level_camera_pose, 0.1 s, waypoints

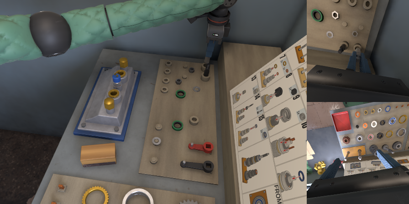R -90 201 -212, 0 100 0, 6 0 100, 110. L 210 519 686, 0 100 0, 18 0 98, 11. Base. Camera 601, 2 76 65, 100 -2 0
R478550197500600500506500600110 L552630422500600500518500598011 B500500500

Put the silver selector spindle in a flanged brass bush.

L527620411500600500518500598000
